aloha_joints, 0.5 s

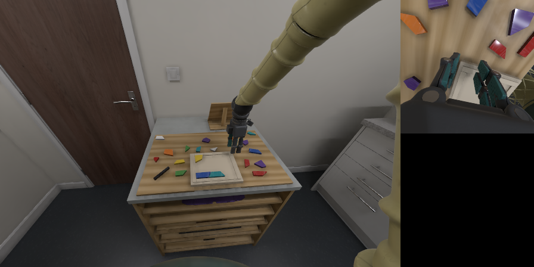R joints 152 1 7 114 -7 -39 94, 666 -169 75, -1 0 -100, -99 -14 1, 42. Torso joints 526. Base. Camera 138 0 532, 82 1 -58, 1 -100 0
[2.660, 0.023, 0.125, 1.992, -0.124, -0.683, 1.633, 0.38, 0.526, 0.000, 0.000, 0.000]

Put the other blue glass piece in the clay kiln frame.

[2.625, 0.085, -0.068, 1.925, -0.072, -0.698, 1.732, 0.38, 0.527, 0.000, 0.000, 0.000]
